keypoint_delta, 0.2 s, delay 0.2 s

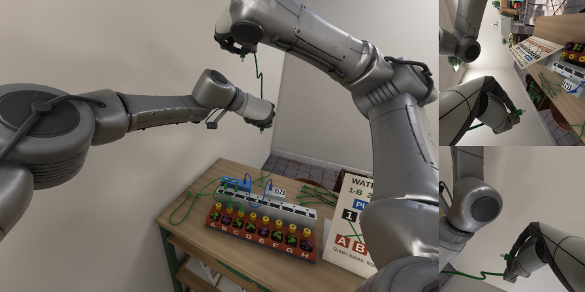R 65 6 549, 48 50 72, -84 0 55, 0, tips 18 39 122, 19 61 123, 7 48 68, -11 46 60. L 144 224 564, 34 62 71, -91 3 41, 0, tips 17 -39 134, 17 -61 135, 7 -49 68, -11 -47 60. Base. Head -28 28. Camera 628, 0 48 88, 100 0 0

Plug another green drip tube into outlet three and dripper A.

R500500500t495513494i502488494m500500500r500500500 L500517499t504460478i509541475m500500500r500500500 B500500500
